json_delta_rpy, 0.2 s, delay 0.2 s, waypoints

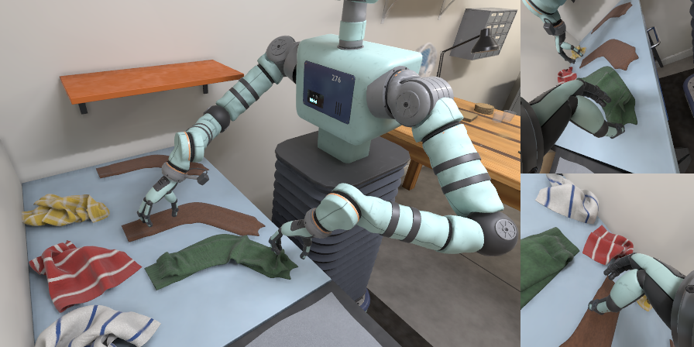R 572 -59 871, 0 0 -100, 100 1 0, 53, tips 12 6 104, 18 72 105, 4 72 105. L 350 206 857, 0 1 -100, -58 82 1, 46, tips 13 -11 104, 17 -69 105, 3 -70 105. Base. Camera 727 594 1414, -49 -69 -53, -83 56 3

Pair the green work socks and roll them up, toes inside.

{"right": {"position": {"x": 0.0, "y": 0.3, "z": 0.6}, "rotation": {"roll": 0.2, "pitch": 0.2, "yaw": -0.4}, "grip": 0.66, "thumb": {"thumb_x": -0.2, "thumb_y": -0.2, "thumb_z": 0.0}, "index": {"index_x": 0.0, "index_y": 0.2, "index_z": 0.0}, "middle": {"middle_x": 0.0, "middle_y": 0.2, "middle_z": 0.0}}, "left": {"position": {"x": 10.7, "y": -16.9, "z": -20.0}, "rotation": {"roll": 0.3, "pitch": 0.1, "yaw": 0.0}, "grip": 0.51, "thumb": {"thumb_x": 0.0, "thumb_y": -1.0, "thumb_z": 0.0}, "index": {"index_x": 0.0, "index_y": 2.0, "index_z": 0.0}, "middle": {"middle_x": 0.0, "middle_y": 2.0, "middle_z": 0.0}}, "base": {"forward": 0.6, "left": 0.9, "turn_left": -0.1}}
